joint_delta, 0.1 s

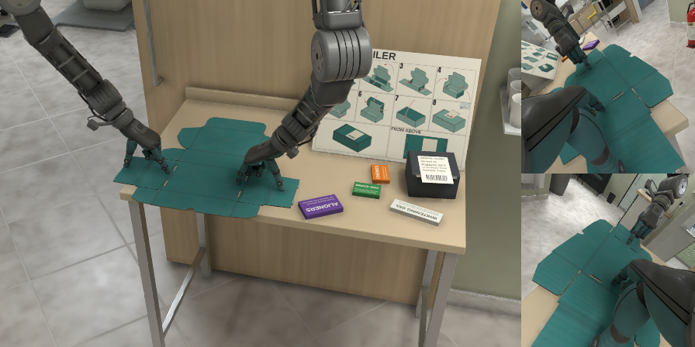R joints -33 21 -31 81 55 -38 -105, 33 -118 814, 1 -2 -100, -16 99 -2, 71, tips 16 -11 123, 15 106 123, 6 44 74, -10 40 66. L joints -43 29 -26 80 86 -24 -122, -14 198 813, 0 1 -100, -16 99 1, 73, tips 15 13 123, 16 -106 123, 6 -44 74, -10 -40 66. Torso joints 688. Base. Camera -1166 -656 1807, 74 33 -59, 40 -92 -1

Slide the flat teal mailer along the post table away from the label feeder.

R499494498495469503518496t499501500i503492502m500500500r500500500 L500502496498483507516485t501500500i501510503m500500500r500501500 T499 B500500500
